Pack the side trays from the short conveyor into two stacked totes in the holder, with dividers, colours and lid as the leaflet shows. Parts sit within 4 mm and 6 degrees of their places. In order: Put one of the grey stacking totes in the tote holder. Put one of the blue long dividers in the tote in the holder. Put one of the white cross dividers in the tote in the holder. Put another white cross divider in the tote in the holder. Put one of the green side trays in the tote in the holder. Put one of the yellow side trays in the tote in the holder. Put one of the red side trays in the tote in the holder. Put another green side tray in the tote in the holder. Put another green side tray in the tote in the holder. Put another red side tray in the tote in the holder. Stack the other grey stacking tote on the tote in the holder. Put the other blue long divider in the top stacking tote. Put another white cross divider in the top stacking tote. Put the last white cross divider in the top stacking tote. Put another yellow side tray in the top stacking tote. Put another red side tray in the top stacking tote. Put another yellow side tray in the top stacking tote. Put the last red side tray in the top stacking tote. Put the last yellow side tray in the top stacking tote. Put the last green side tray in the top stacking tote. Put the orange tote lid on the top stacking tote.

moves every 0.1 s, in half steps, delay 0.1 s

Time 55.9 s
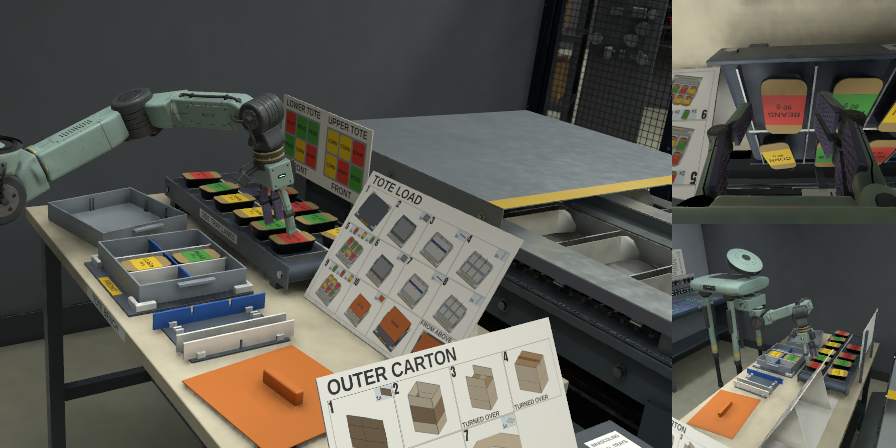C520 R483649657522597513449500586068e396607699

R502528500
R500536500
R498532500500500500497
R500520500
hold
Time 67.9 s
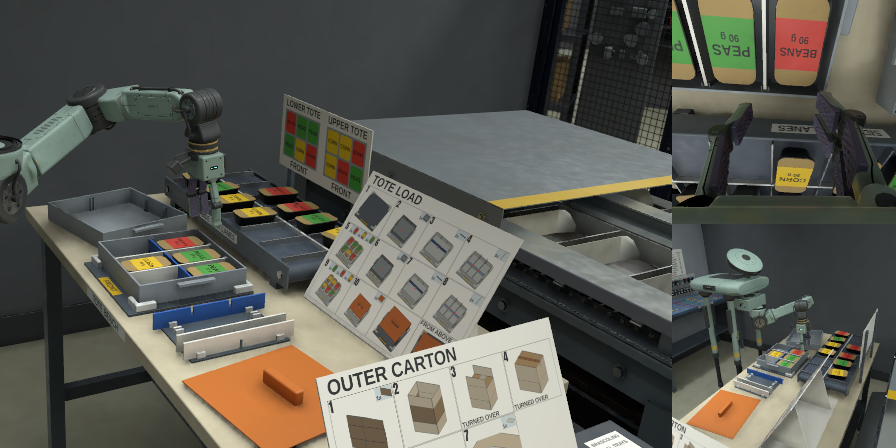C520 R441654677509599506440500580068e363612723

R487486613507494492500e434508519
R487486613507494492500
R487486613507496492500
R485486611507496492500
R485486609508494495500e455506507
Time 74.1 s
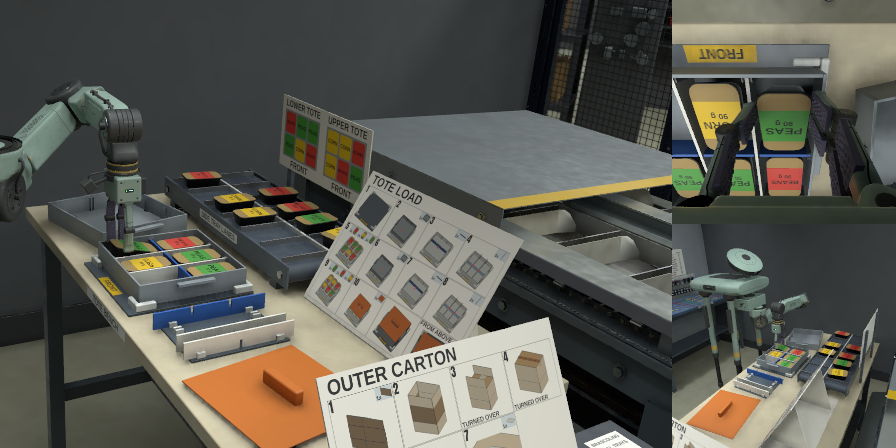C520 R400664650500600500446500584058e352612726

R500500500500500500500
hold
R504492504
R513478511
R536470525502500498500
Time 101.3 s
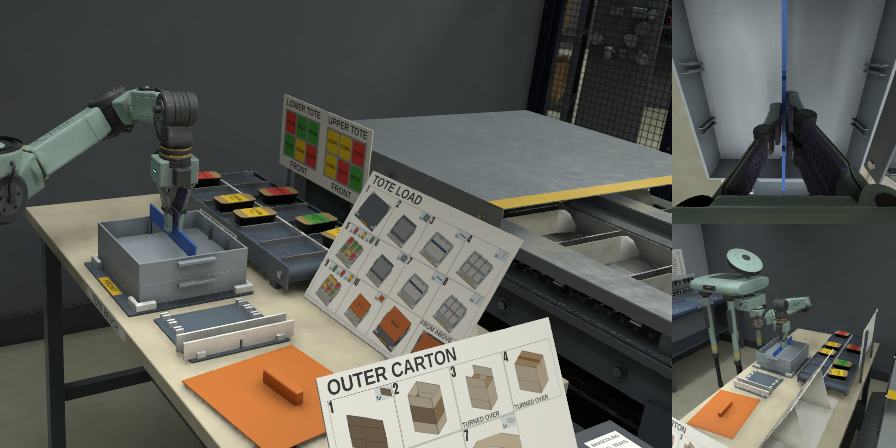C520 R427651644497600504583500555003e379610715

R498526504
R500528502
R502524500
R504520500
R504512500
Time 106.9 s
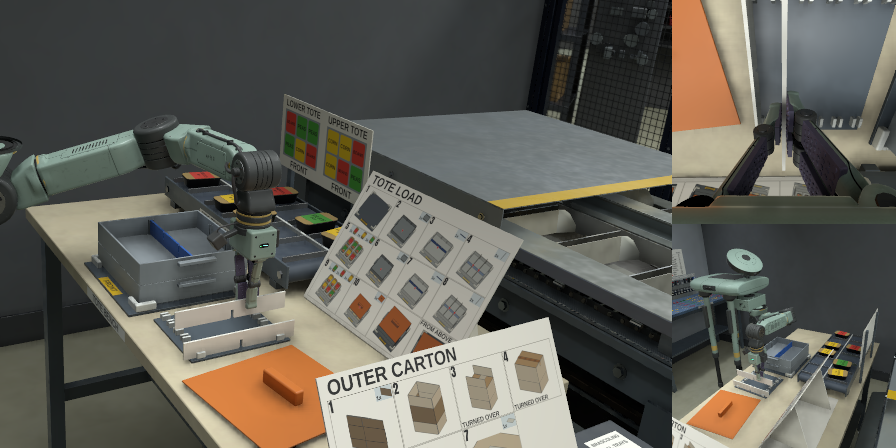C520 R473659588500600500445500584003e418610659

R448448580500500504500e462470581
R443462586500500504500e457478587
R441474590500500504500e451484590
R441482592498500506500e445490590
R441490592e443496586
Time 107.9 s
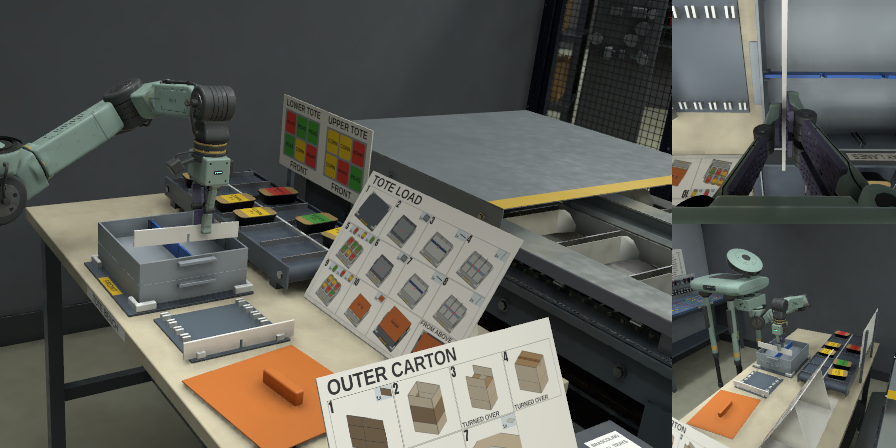C520 R444644632497600497445501584003e390603702

R439496591500500504500
R443500586500500504500
R456506569500500504500
R472512546500500504500e460514527
R486510523
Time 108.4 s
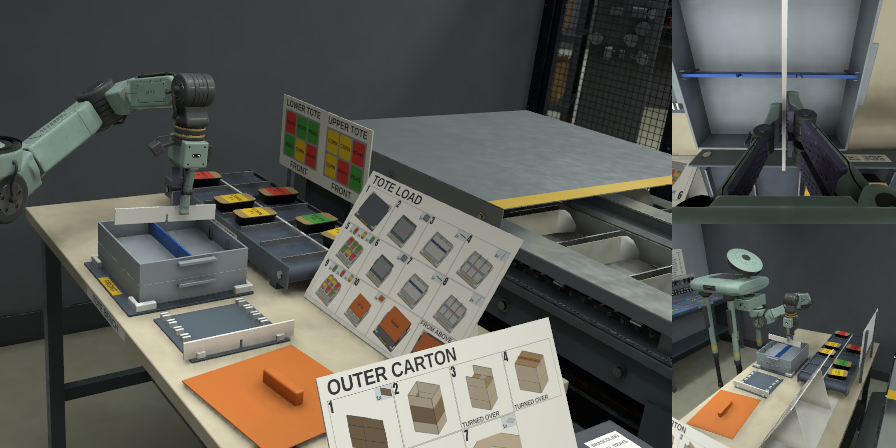C520 R430644654495600496445501583003e372608718

R493504508
hold
R500500500
hold
R502506502
R504512502
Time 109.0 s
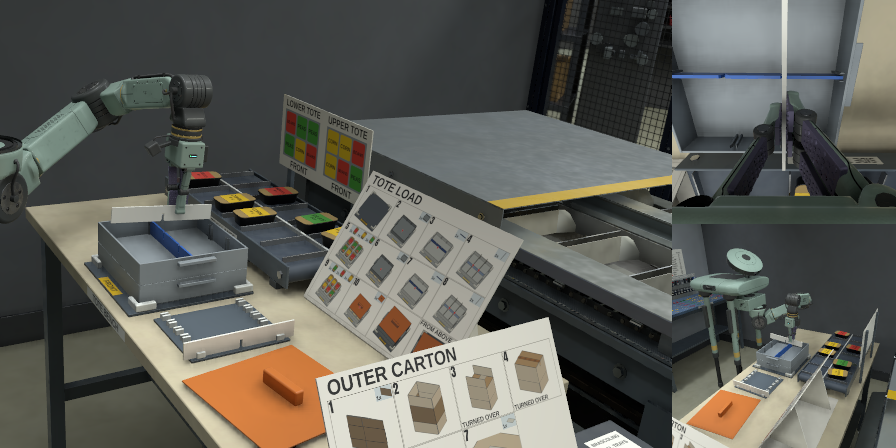C520 R428645657493600496445500583003e369608719

R502514500
R502514500
R504512502
R506512504
R504512502500500498500
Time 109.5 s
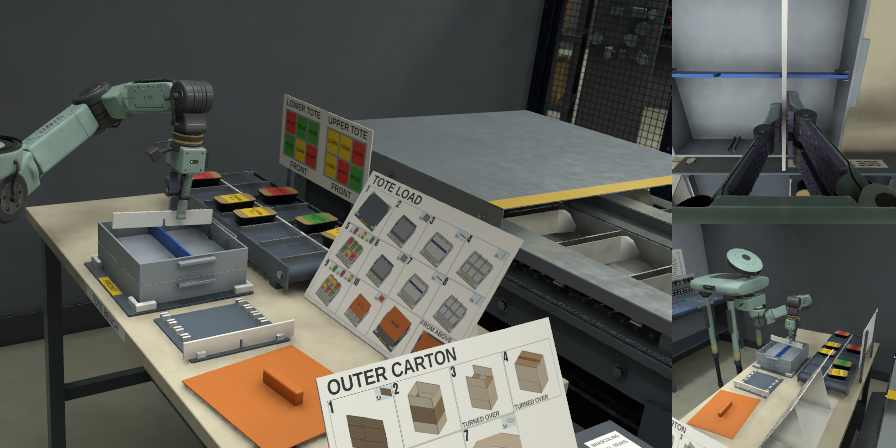C520 R429648658493600496445500583003e369610720

R500510500500500496500
R498512500502500494500
R498512498505500492500
R498516498505500492500
R496518498504500494500
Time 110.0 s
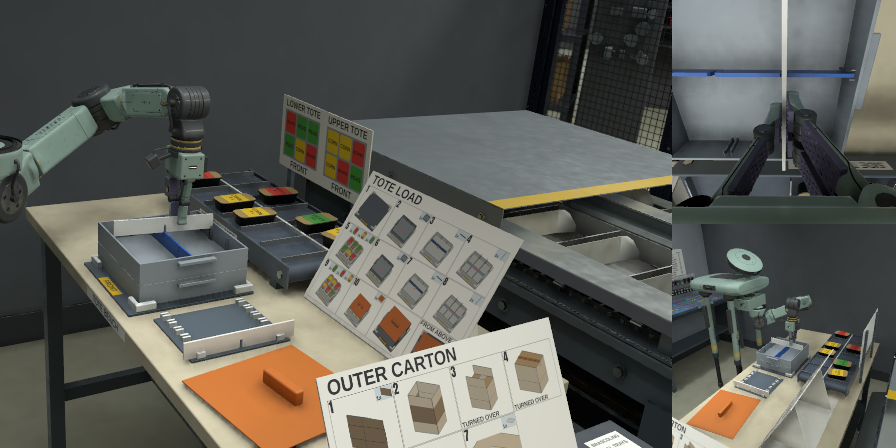C520 R429651658497600498445500583003e368611721

R498524498502500496500
R498526500
R500526500
R502520500e500502500
R502512500
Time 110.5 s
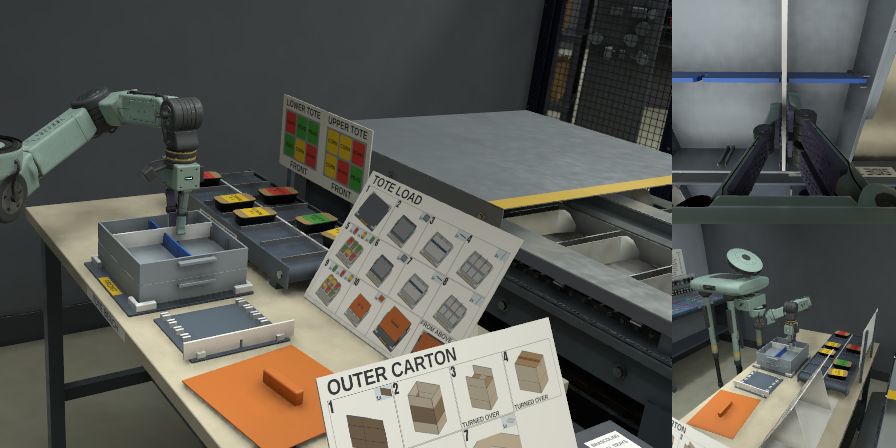C520 R429657658501600500445500584003e367614722

hold
hold
R500500500500500500512
hold
hold
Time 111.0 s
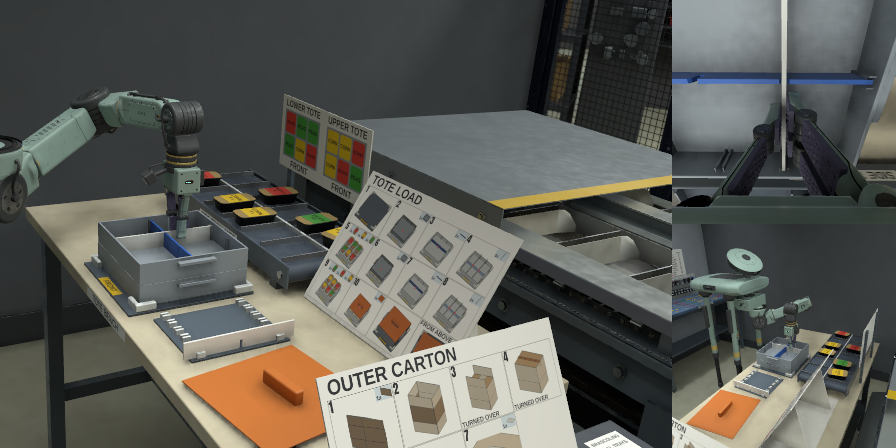C520 R429659658500600500445500584006e367614722

hold
R500490500
R500468500
R509448487
R523438466
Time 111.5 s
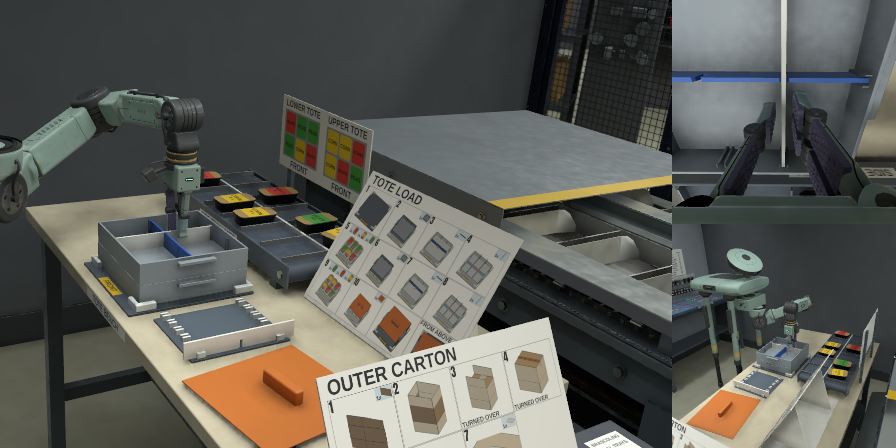C520 R429656658500600500445501584018e367612722

R539450439
R553478418e575466442
R561502407e584474432
R564510401e586484426
R564510401e584492424
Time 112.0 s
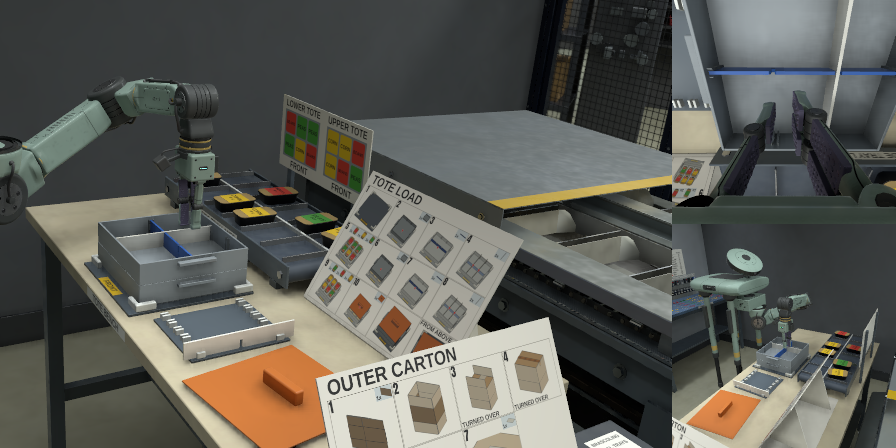C520 R439647641500600500445500584018e383604709

R564512405e576496422
R564512405e573500417
R564512405e567504413
R564512403e563508407
R564512401e560512402
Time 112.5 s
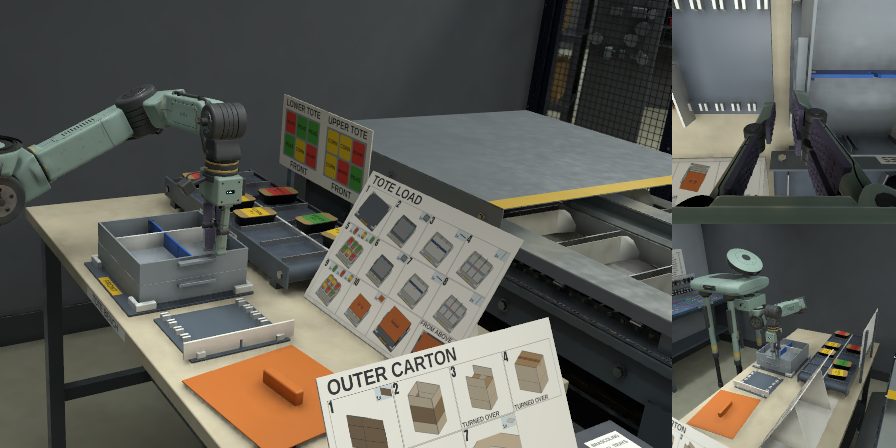C520 R454649618499600500445500584018e403603687

R564514403e554514398
R564514403e546516393
R564520405e541524391
R561530407e535530390
R550542426e525532412
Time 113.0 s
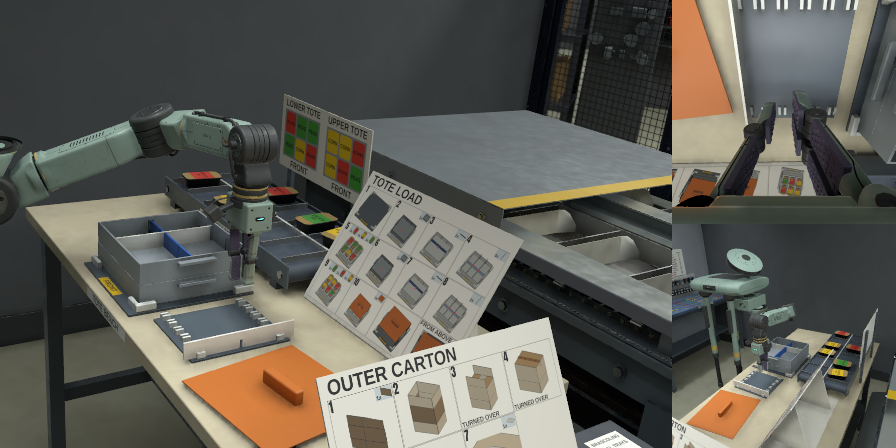C520 R472652590499600500445500584018e416607659

R530548456e516528453
R515540483
R504520496
hold
hold
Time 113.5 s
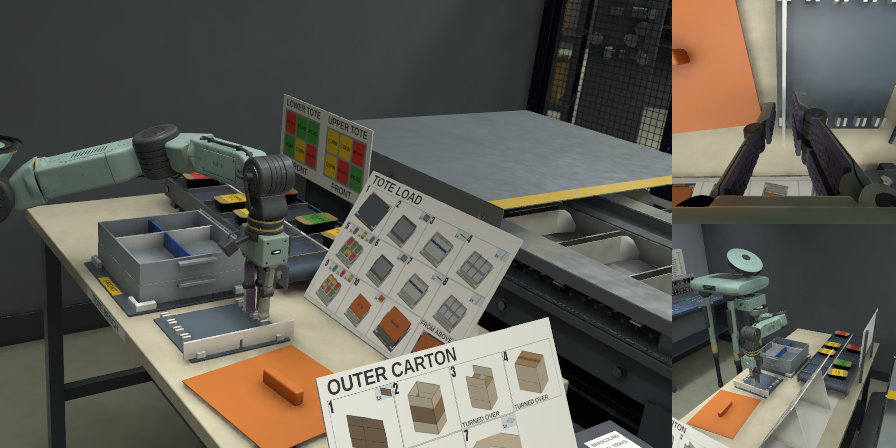C520 R479662579500600500445500584018e420613647

hold
R502512500
R502524500
R502538502
R500544502
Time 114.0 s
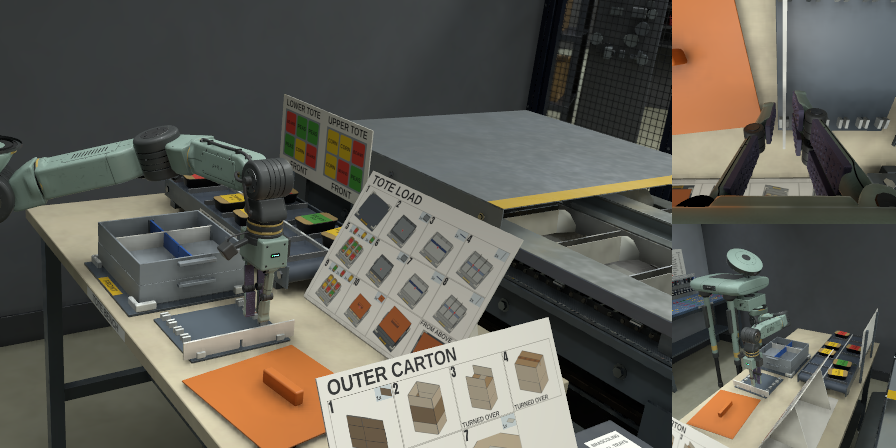C520 R479664579500600500445500584018e420615647

R500540500
R500530500
R500516498
R500506500
hold
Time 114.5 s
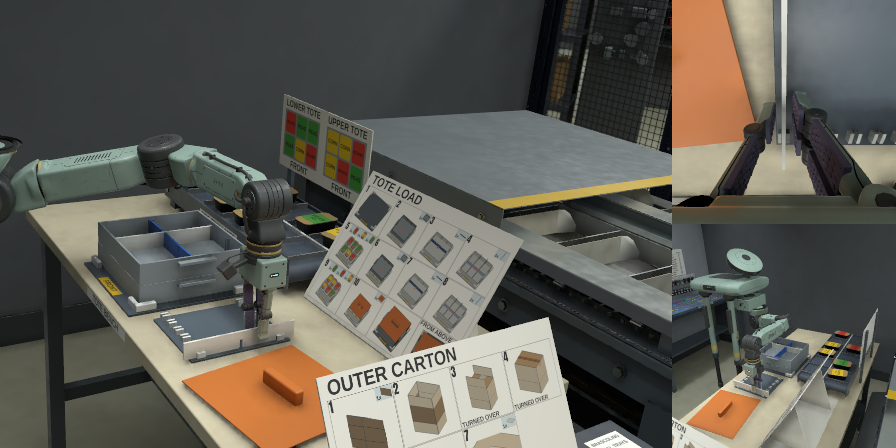C520 R479673579500600500445500584018e422619649

R500500500500500500482
hold
hold
hold
hold
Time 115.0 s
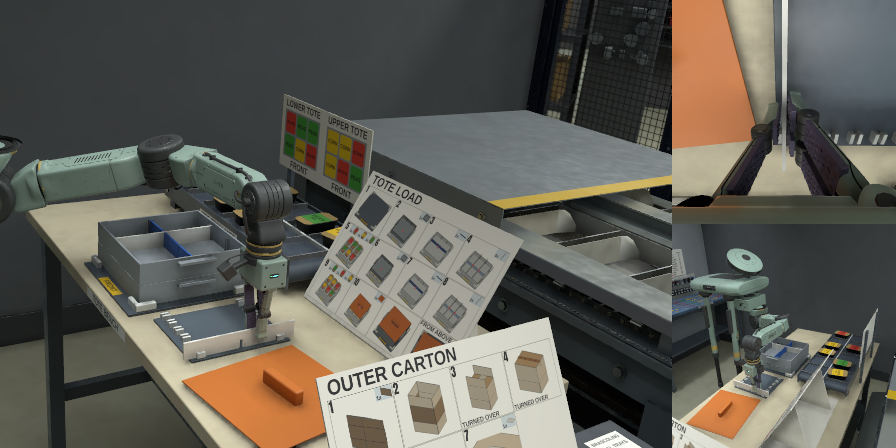C520 R479673579500600500445500584007e422619649

hold
R500496500
R500480500e496484496
R498460504e492472497
R486438519
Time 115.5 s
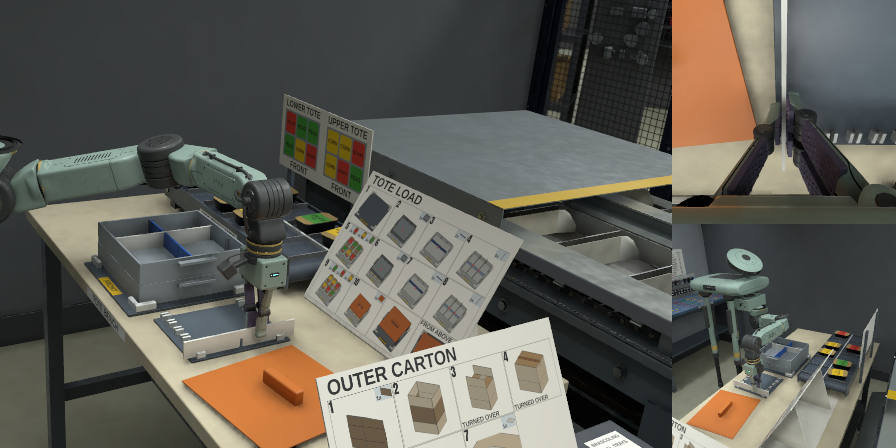C520 R479671579500600500445500584003e421618649

R473430540500500502500
R459438563
R448450580498500504500e471468590
R445464586498500506500e465472594
R443466588e459476591
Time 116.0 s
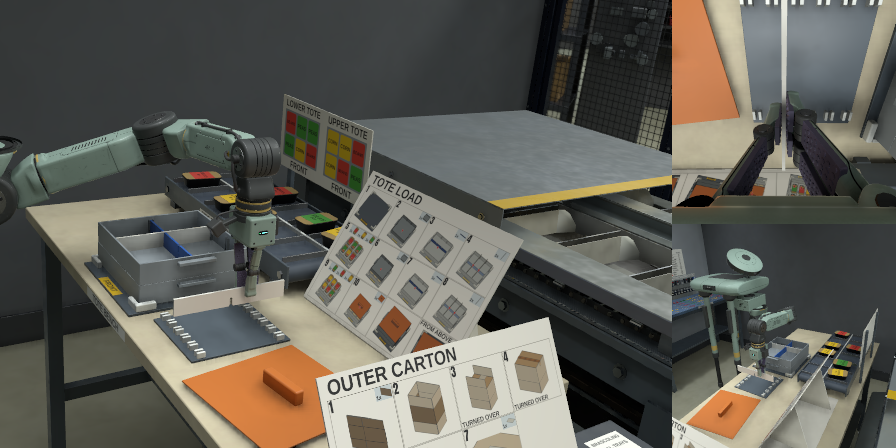C520 R471656591500600499445501584003e416609662

R443466588500500506500e455480589
R441466590e451482586
R443466588498500506500e448484580
R443468588e442488578
R443466588500500506500e440490572
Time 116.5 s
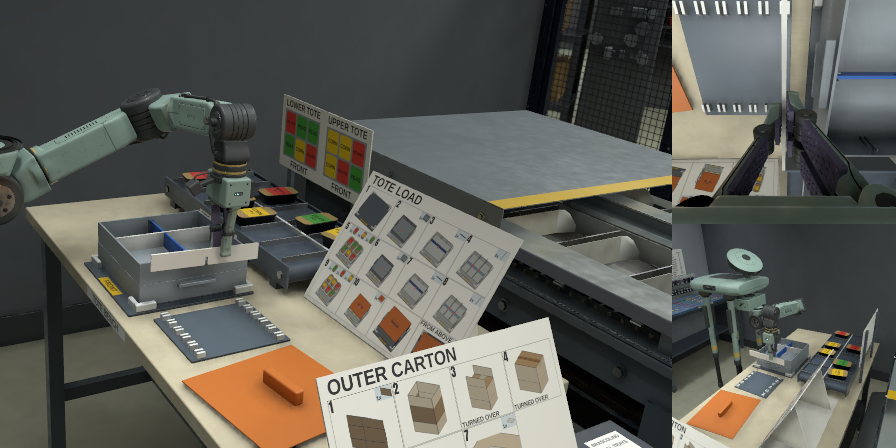C520 R456647614498600497445501584003e404603686

R443468586500500506500e439494567
R443478588e436502569
R445494584498500504500e437510567
R461514561
R479528532500500504500
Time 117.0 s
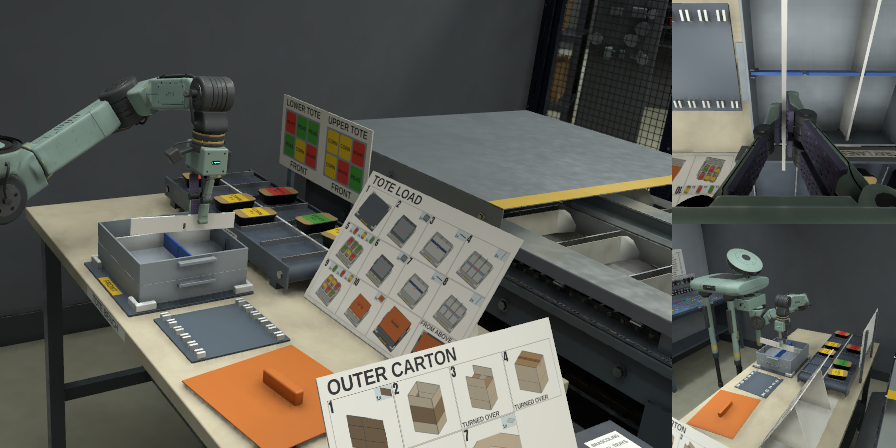C520 R443641634496600496445501584003e387603705

R493524510
R498510502
hold
hold
R502506500
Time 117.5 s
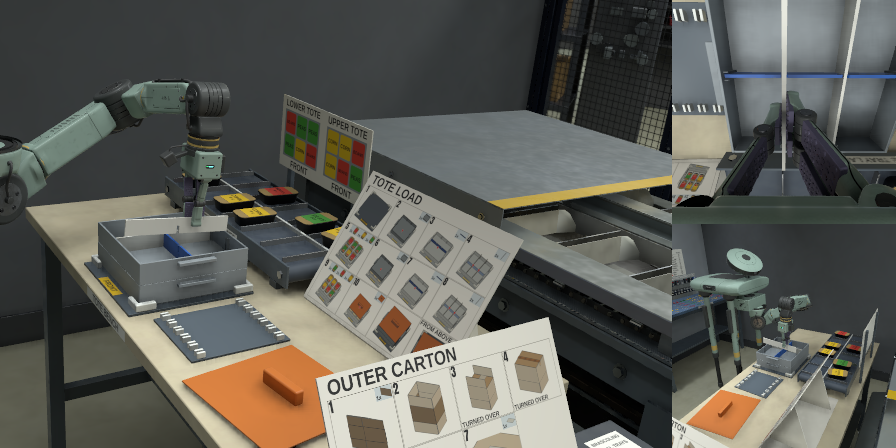C520 R439645640494600496445500584003e385605709

R502512502
R502516502
R502516500
R504512502
R506510504
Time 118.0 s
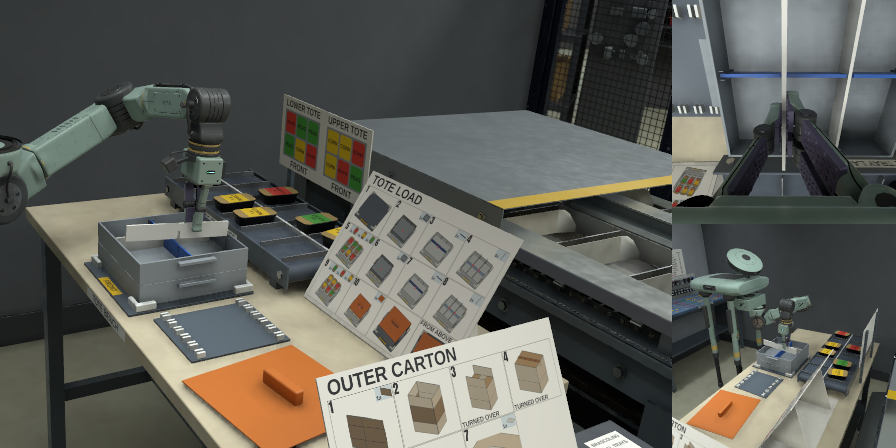C520 R440648641493600496445500584003e385607709

R504510502500500498500
R500510500502500496500
R498512500504500494500
R498514500504500494500
R496516498505500492500
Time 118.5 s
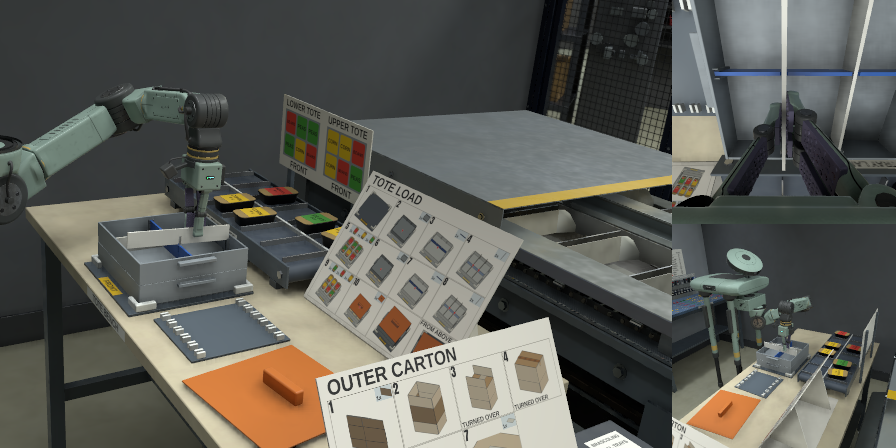C520 R440650641496600497445500584003e385608710

R494518496505500492500
R496522498e494500504
R498526498e498504504
R500526500
R502520500
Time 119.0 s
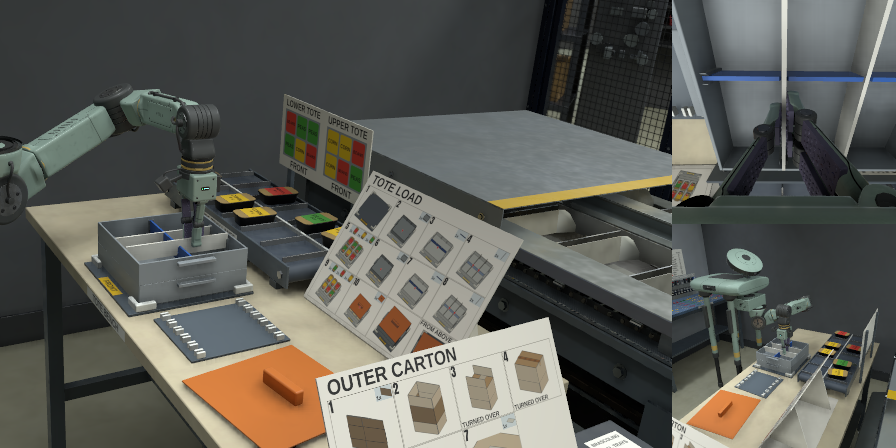C520 R440656641500600500445500584003e383608711

R502512500
hold
hold
hold
R500500500500500500512
hold
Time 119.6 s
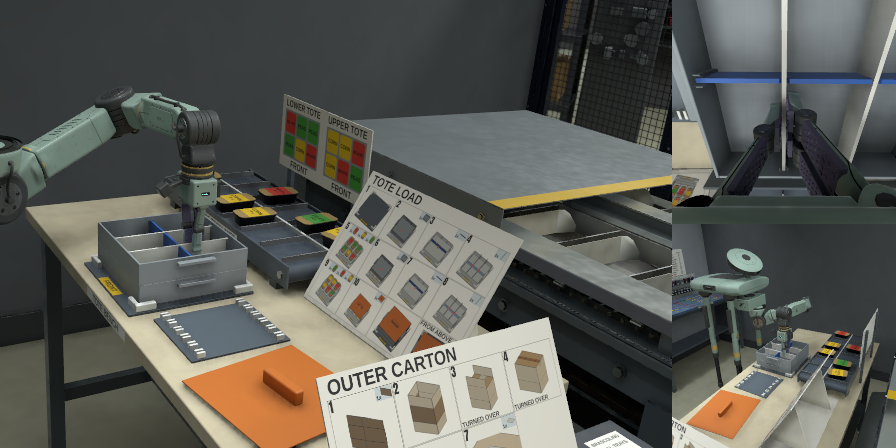C520 R440659641500600500445500584003e384609711

hold
hold
hold
hold
R500490500
R500472500
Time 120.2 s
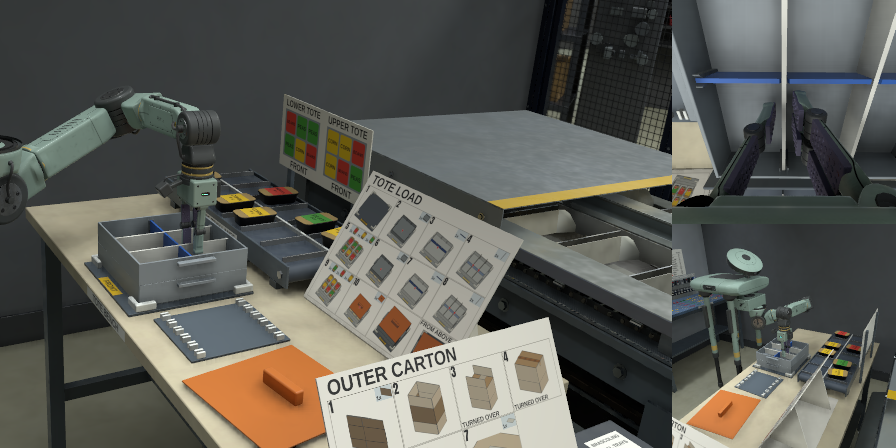C520 R440659641500600500445500584018e384609711

R505454512
R513442537502500498500
R523450564502500496540
R531472587504502494540e468498520
R538492601505502492540e466506523
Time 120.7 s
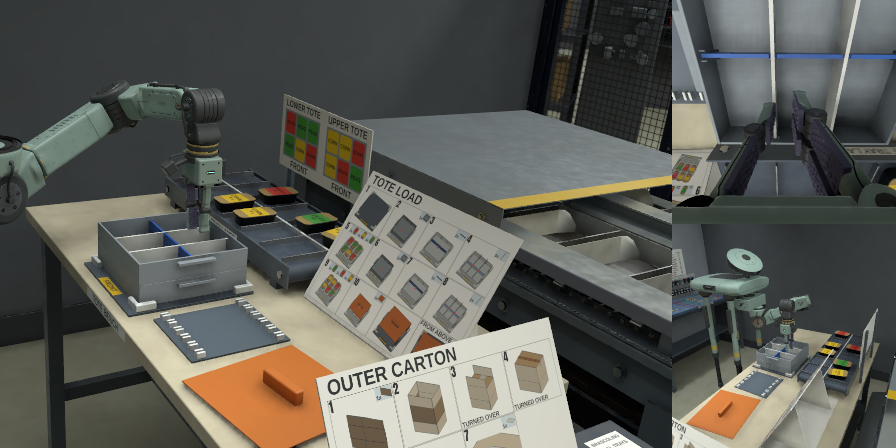C520 R442648647502600501445500584019e381606712

R540500605507502492540e468510524
R538500603505502492535e474514520
R538498603507502492500e477512518
R538500603507502492500e481512515
R538502599505502492500e485512513
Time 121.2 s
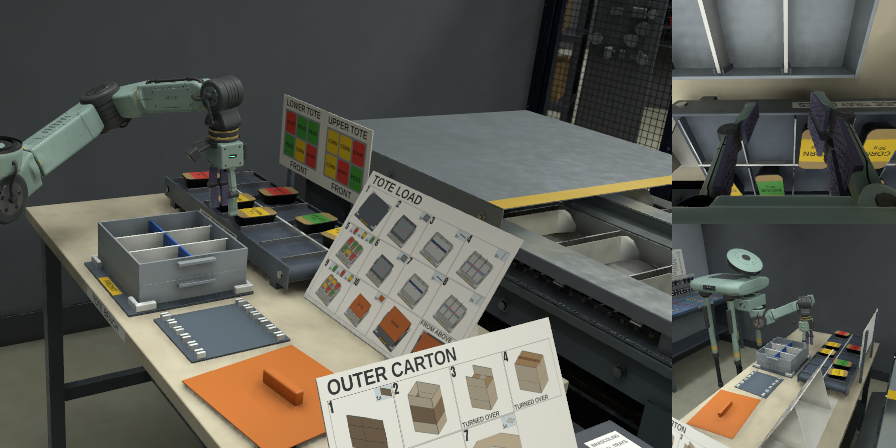C520 R453646674508600504447500585060e373609717

R533506587504502494500
R525510564504500494500
R513512533
R505508514
hold
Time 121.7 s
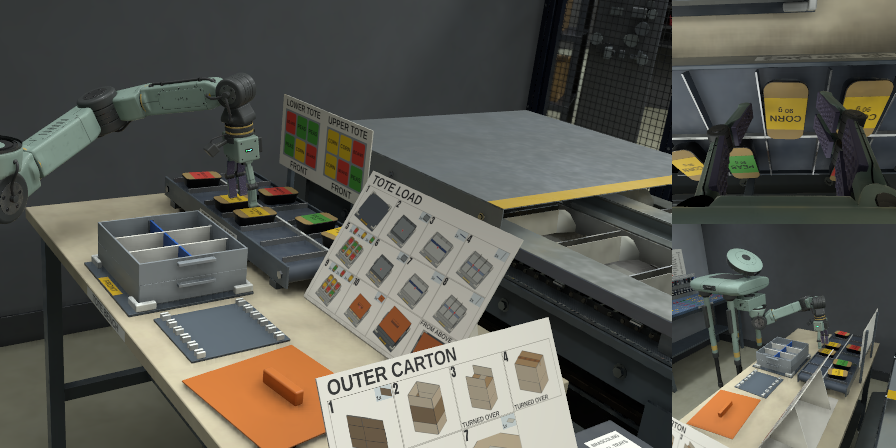C520 R460648693512599507448500585068e371613720

R500500500
hold
R500508500
R500522498
R500532498
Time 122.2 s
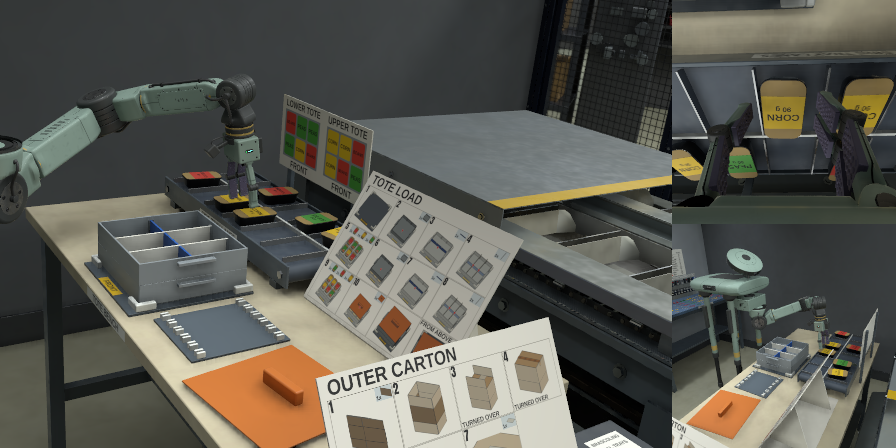C520 R460649694513599508448500585068e371613720

R500534500
R500526500500500500496
R500514500
hold
hold
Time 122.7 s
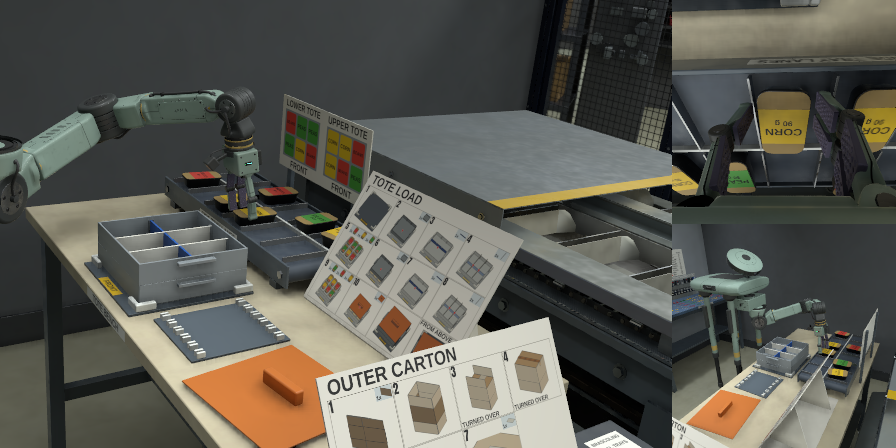C520 R460655694513599508448500585066e371617722

R500500500500500500490
hold
hold
hold
R500496500
R500480498e496484496
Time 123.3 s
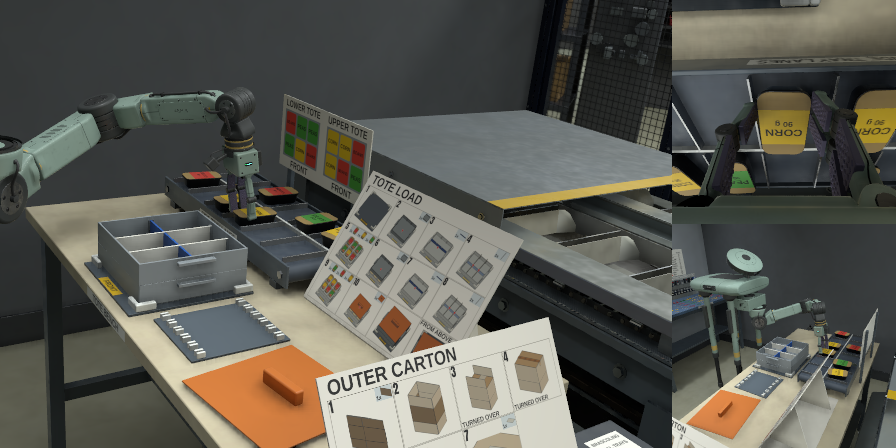C520 R460656694513599508448500585058e371617722

R497460492e499472490
R479450464498500502500e499470490
R459452433498498506500e499470490
R447464410495498508500e501472488
R444476399495498510500e505478488
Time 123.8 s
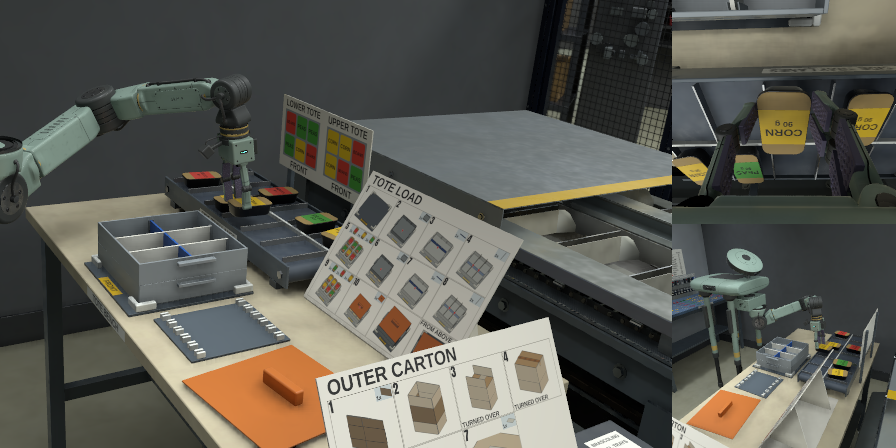C520 R457648689512599507448500585058e370611720

R442484399493498510500e507480487
R440484397493498510500e509478485
R442486399493498510500e513480483
R445488403493498510500e518480481
R456496424
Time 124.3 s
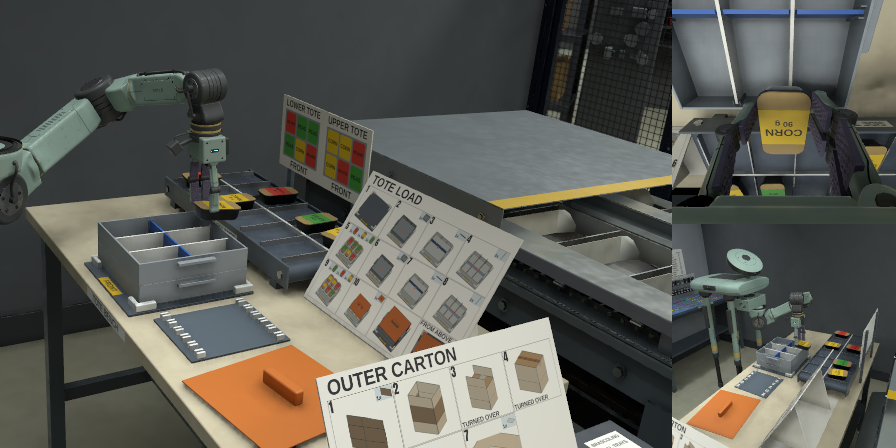C520 R441642661504600503446500584058e372605716

R468504447496500504500
R484506473498500504500
hold
hold
hold
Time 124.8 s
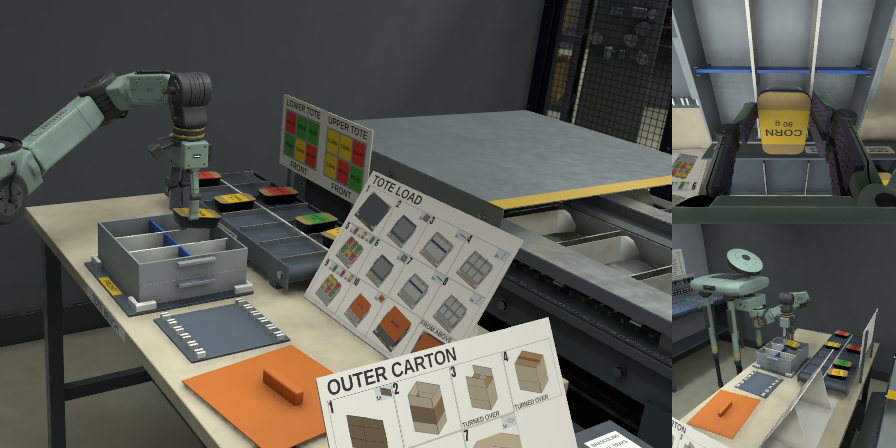C520 R434642649500600500445500584058e375603714

R500518500
R500536500
R500548500
R500550500
R500540500
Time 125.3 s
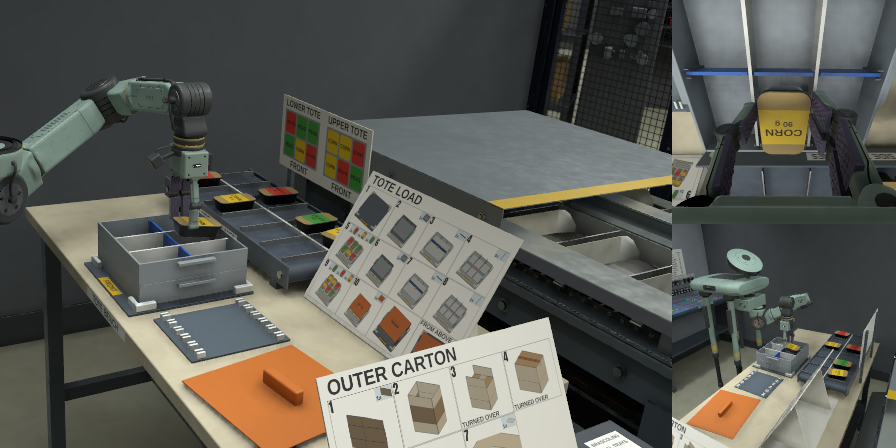C520 R434648649500600500445500584058e375606715

R500524500
R500510500
hold
hold
hold
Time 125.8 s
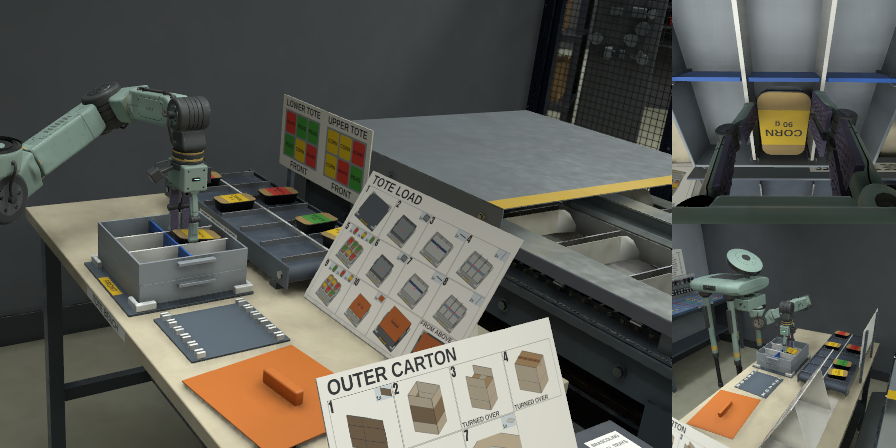C520 R434654649500600500445500584058e375609716

R500500500498500500510
Re496494500
hold
R500500500
R502492502
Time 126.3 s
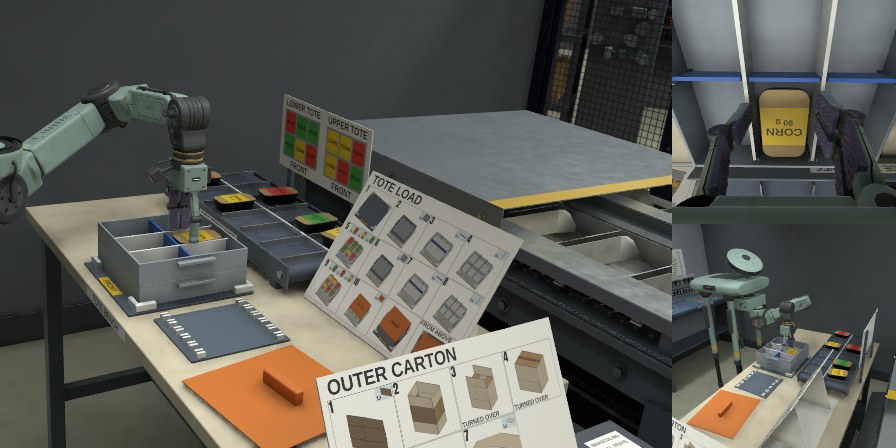C520 R434654649500600500445501584068e375608716

R504474506
R510466527502500500500
R525472562502502498500
R537484589502502496500
R540494599502502496500e475514518
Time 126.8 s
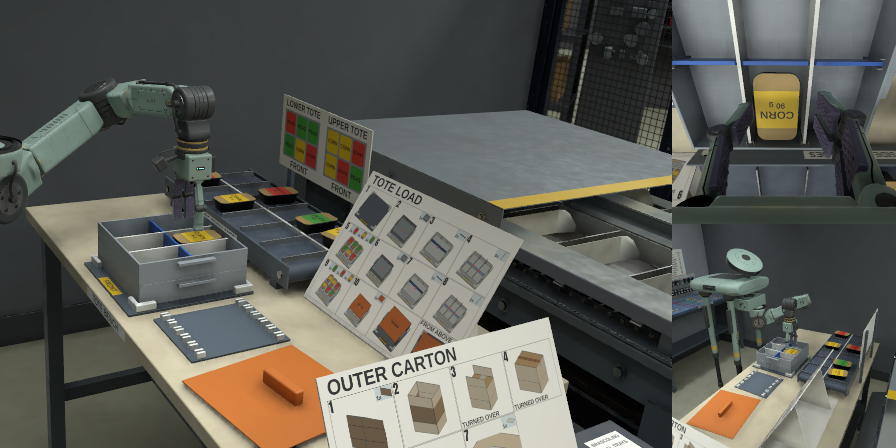C520 R436649655501600500446500584068e373607717

R540498603504502496500e477512516
R540498601504502496500e481512513
R542498604504502494500e487512511
R542500604504502494500e489512509
R542498602504502494500e496510506
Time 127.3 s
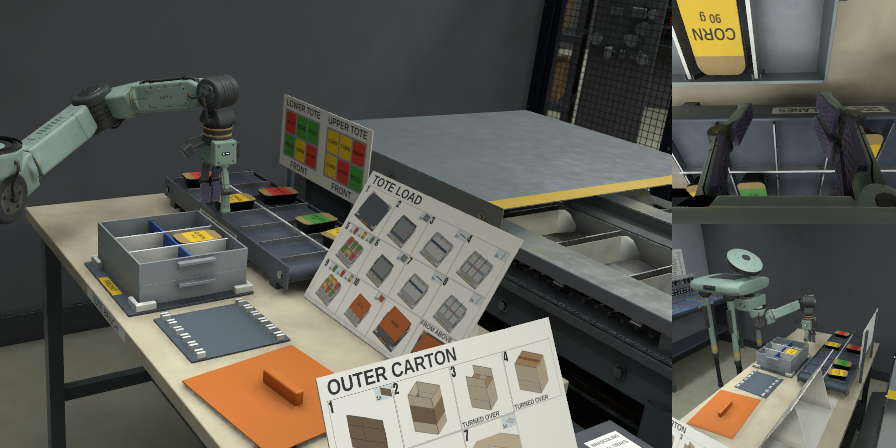C520 R447648681504600502447500585068e368611721

R542500600504502494500e502510502
R542500600504502494500e506508500
R542498602504502494500e510506499
R542498602504504494500e516504495
R542498602e521504492
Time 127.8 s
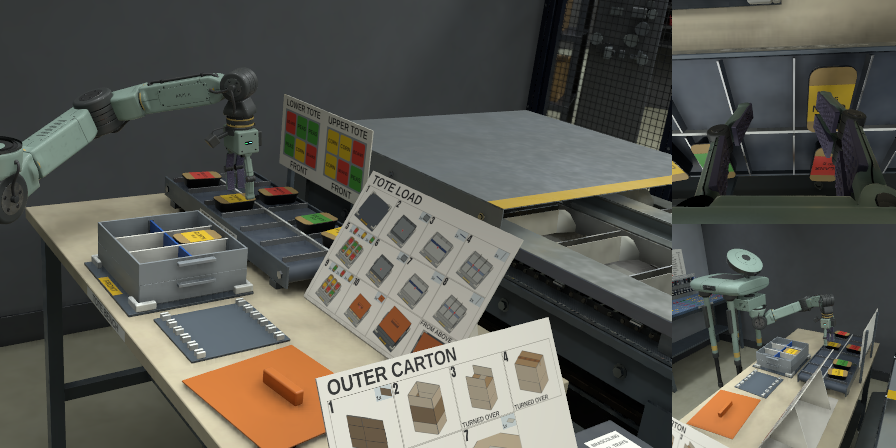C520 R458647707508600504449500586068e369614722

R542500602504502494500e527506490
R541500597504502494500e531504486
R536506583504502494500e531506486
R527510560e525504488
R517512533e513506493
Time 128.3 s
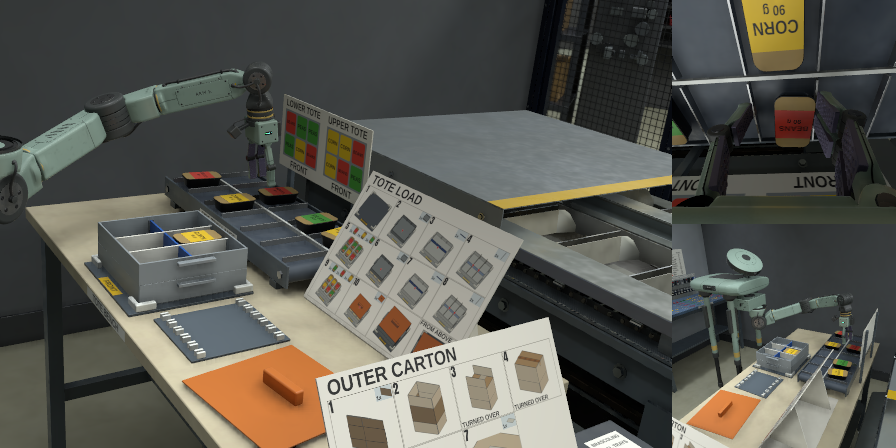C520 R469647733512599506451501587068e376615718

R507504515
hold
R500500500502500498500
hold
hold
